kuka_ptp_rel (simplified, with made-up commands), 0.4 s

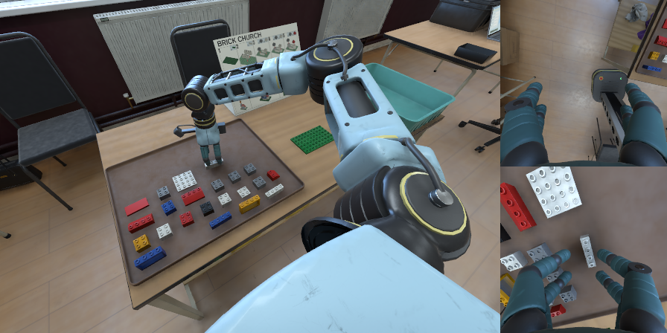R joints 103 48 -119 87 100 -72 68, 521 -284 67, -1 -1 -100, 84 -55 0, 36, tips 19 -26 131, 19 27 131, -19 27 131, -19 -26 131. L joints 141 71 -114 108 -67 108 -53, 397 339 314, 0 0 -100, 0 -100 0, 112, tips 19 66 131, 19 -66 131, -19 -66 131, -19 66 131. Torso joints 661. Head -44 50. Camera 109 -53 556, 46 -45 -77, -70 -72 0

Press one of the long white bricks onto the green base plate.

R: PTP_REL {A1 -1.78, A2 -0.56, A3 0.70, A4 -2.12, A5 -0.21, A6 1.12, A7 -12.19}
R: GRIP(36.1)
L: PTP_REL {A1 -0.03, A2 -0.03, A3 -0.01, A4 -0.05, A5 -0.01, A6 -0.02, A7 -0.03}
